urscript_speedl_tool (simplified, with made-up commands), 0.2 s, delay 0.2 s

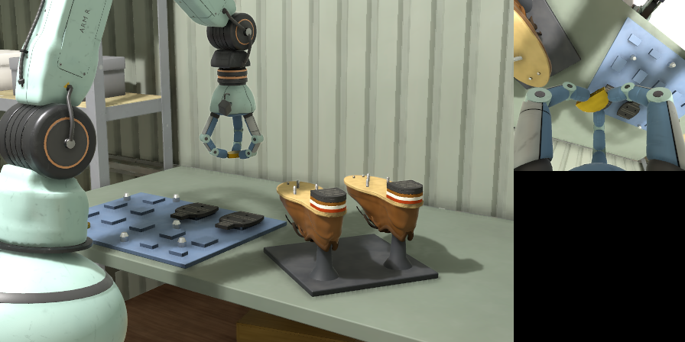R -50 319 1496, 0 100 1, -79 -1 62, 29, tips 0 -24 132, 19 10 132, -20 11 132. Base. Camera 1295, 0 23 97, 100 1 0

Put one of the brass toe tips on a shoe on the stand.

speedl(in_tool([-0.081, -0.172, 0.011, -0.01, 0.01, 0.16]), a=5)
rq_move(230)
set_thumb([0.000, 0.000, 0.000])
set_index([0.000, 0.000, 0.000])
set_middle([0.000, 0.000, 0.000])
set_base([0.000, 0.000, 0.00])
